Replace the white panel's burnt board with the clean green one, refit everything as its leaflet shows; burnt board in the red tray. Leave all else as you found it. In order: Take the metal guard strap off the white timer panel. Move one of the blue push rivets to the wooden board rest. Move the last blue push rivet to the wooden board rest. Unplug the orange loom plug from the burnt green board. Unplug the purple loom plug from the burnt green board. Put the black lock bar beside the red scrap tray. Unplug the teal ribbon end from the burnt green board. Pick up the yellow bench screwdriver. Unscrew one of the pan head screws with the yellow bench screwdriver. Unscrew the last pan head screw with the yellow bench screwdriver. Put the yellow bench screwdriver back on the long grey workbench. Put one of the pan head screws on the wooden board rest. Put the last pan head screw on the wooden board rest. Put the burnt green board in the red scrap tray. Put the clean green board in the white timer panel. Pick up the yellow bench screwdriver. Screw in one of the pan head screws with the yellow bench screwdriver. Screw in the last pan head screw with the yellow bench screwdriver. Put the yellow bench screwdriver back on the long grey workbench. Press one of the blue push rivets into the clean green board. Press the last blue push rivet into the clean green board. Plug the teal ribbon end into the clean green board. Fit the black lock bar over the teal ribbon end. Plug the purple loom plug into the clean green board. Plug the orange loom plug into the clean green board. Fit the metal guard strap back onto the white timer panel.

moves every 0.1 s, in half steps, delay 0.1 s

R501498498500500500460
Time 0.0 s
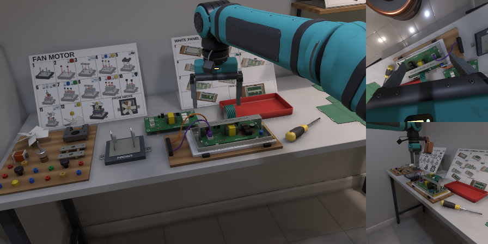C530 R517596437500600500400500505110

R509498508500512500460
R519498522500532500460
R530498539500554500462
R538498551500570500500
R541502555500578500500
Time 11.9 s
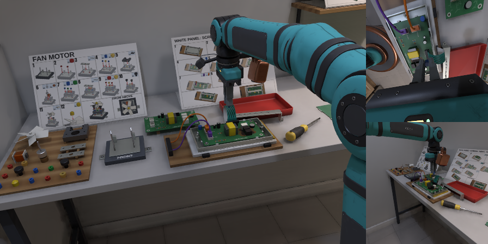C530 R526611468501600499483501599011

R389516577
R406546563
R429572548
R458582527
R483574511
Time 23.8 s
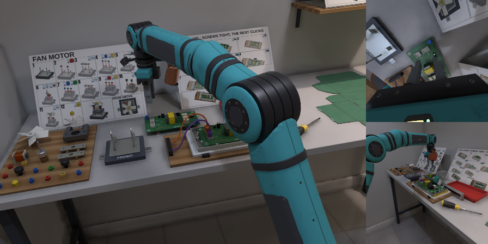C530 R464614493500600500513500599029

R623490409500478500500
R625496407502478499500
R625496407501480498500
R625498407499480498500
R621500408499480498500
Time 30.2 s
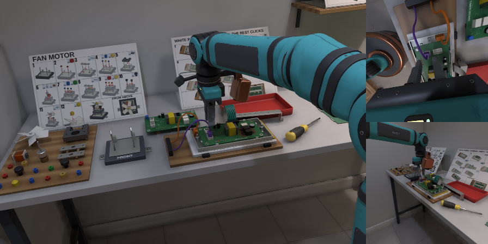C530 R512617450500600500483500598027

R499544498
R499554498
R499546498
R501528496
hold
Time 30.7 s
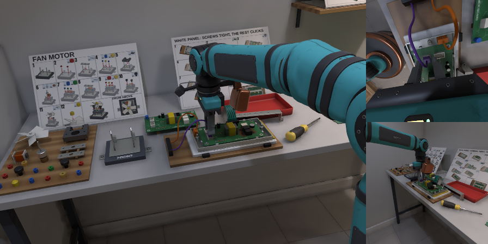C530 R512626450500600500483500598027

hold
hold
hold
R502498499500500500473
hold
hold
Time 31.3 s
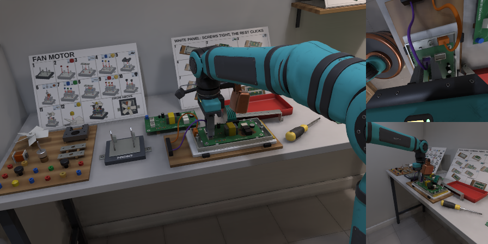C530 R512627450500600500483500598017

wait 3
R501492498
R501482498
R487474491
R461474480
R446490474
R449514475
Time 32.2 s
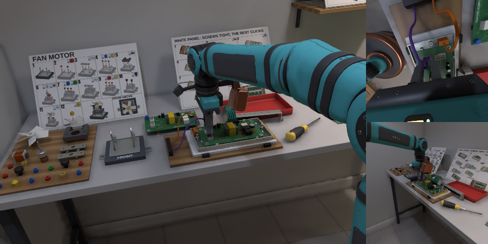C530 R510624449500600500483500599017

R468532482
R485540490
R494532495501500502500
R501520496
R501506498
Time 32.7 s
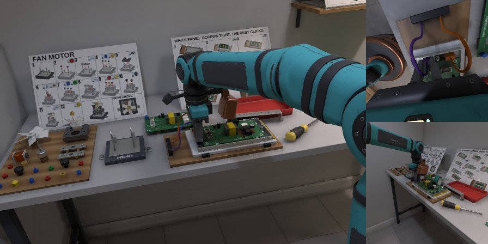C530 R502630445500600500483500598017

hold
hold
R501498498500500500510
R501498498500500500505
hold
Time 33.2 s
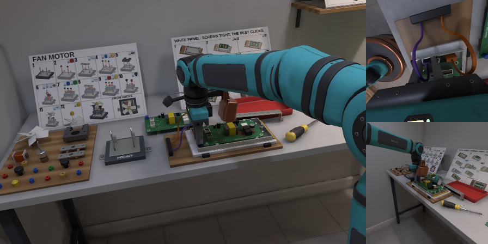C530 R502631445500600500483500598027

hold
hold
hold
R502482499500496500500
R502456499500490500500
R504432499500472500500
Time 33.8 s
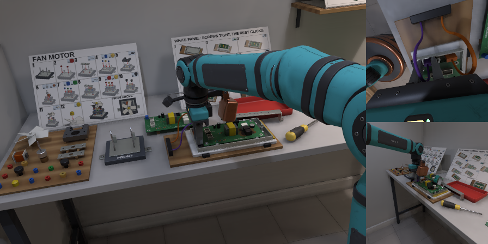C530 R502631445500600500482500598022

R506418498500448500500
R517432501500426500500
R537464506500416500500
R558490514500412500500
R575498522501412502500
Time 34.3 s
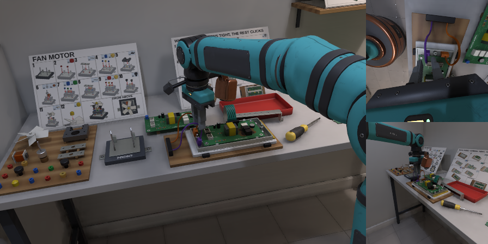C530 R505618446500600500446500584022

R581490533501410502500
R583480542502410499500
R580478553502410499500
R575482563502412499500
R567486566500416500500
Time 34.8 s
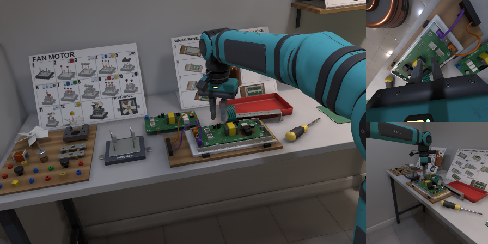C530 R521616454500600500406500533022

R558492562500424500500
R543494548502442499500
R527496528
R511496509
hold
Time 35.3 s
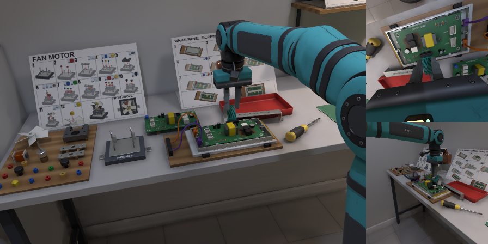C530 R532614466499600500401499483022

hold
R501498498500500500500
hold
R501498498500500500532
hold
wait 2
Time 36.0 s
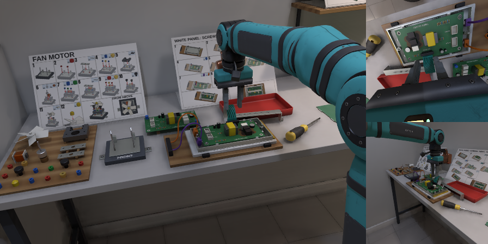C530 R532614466500600500402500483045

hold
hold
R501510498
R501530498
R499550498
R500562500
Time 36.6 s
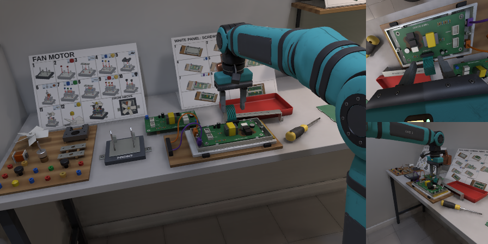C530 R532617466500600500402500483054

R499560498
R501550498
R501532498
R501514498
R501504498
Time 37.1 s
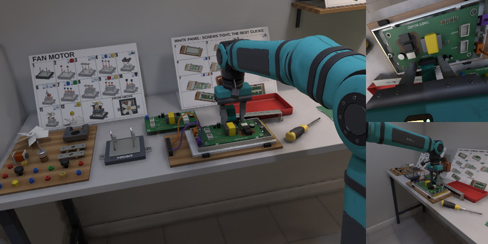C530 R532628466500600500402500483054

hold
hold
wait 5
R500498500500500500460
R499498498500500500460
R499498498500500500460
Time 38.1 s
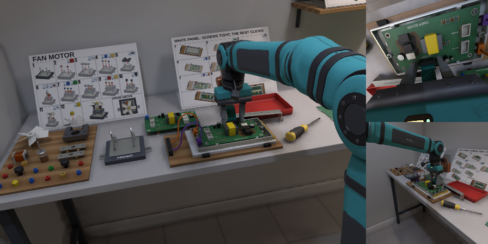C530 R532629466500600500402500483043

R499498498500500500490
R501498498500500500490
R501498498500500500490
R501492498
R501482498
R504462499
R513442500
R542438507
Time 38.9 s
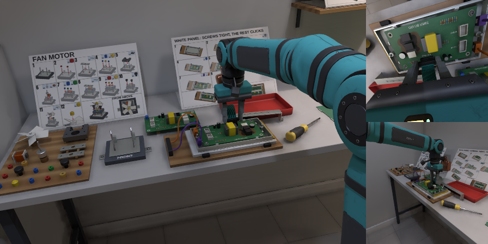C530 R532626466500600500402500483043

R584456515
R618480526
R636494537
R640498544
R640498550
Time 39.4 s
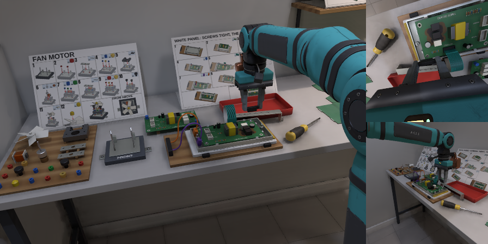C530 R552619471499600500402499483043

R639498553
R637500553
R637504553
R637510553
R620532548
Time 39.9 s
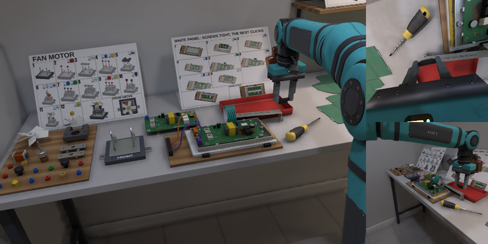C530 R581619483499600500402499483043

R594564537
R561582522
R530582510
R511566503
R500556500
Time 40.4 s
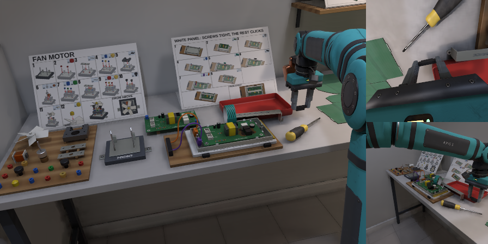C530 R597633489500600500402500483043

R500542500
hold
R499508498
hold
hold
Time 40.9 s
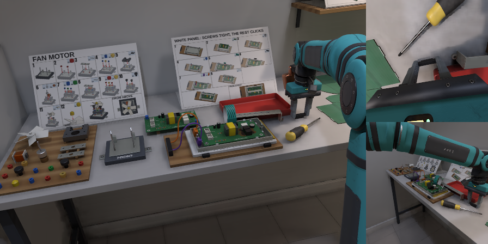C530 R598640490500600500402500483043

hold
R499498498500500500510
R499498498500500500505
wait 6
R498494499
R498470499
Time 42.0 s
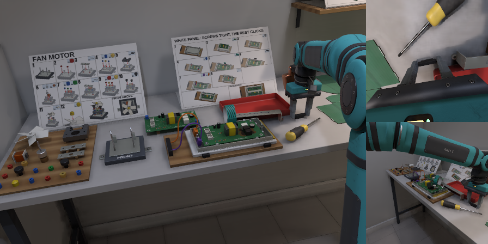C530 R597640489500600500402500483048

R498440499
R488404493
R471382488
R439384478
R412400470
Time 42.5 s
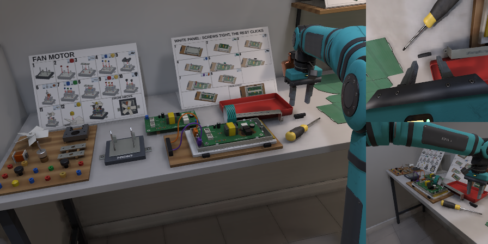C530 R594624489500600500402500483048

R386432461
R372460456
R364482455
R361494453
R361498451
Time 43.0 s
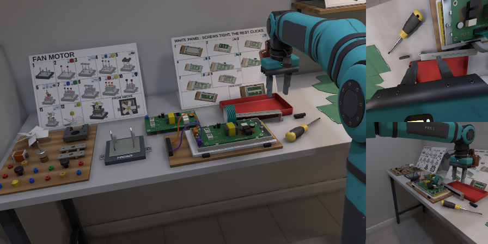C530 R570613480500600500402500483048

R361498451
R361498451
R366500454
R388504460
R416510471
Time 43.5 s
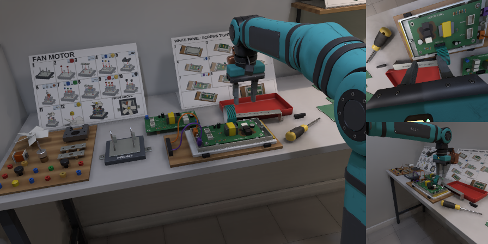C530 R540613471501600500402501483048

R453508483
R479504492
hold
hold
hold
R501516498
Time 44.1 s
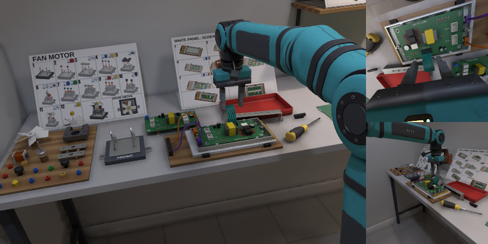C530 R532614468500600500402500483048

R501536498
R501550498
R501552498
R501544498
R501534498
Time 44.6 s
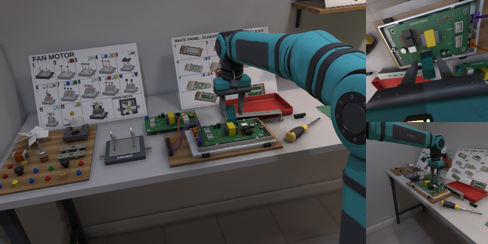C530 R532623468500600500402500483048

R501518498
R501508498
hold
hold
hold
R501498498500500500460
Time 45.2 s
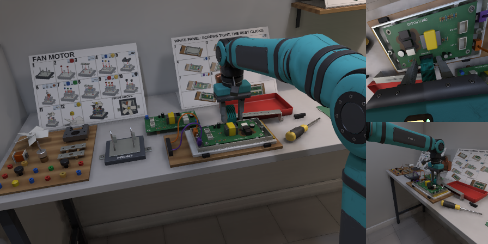C530 R532627468500600500402500483048

R501498498500500500460
R501496498500500500465
R499496498
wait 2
R499492498
R499482498
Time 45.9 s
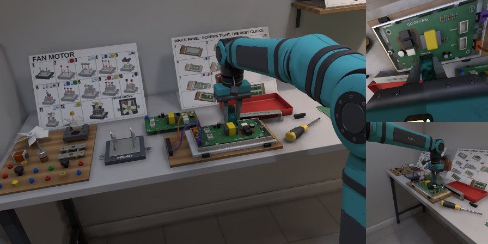C530 R532627468500600500402500483031

R497478511
R495486533
R494504543
R496522535
R498532515
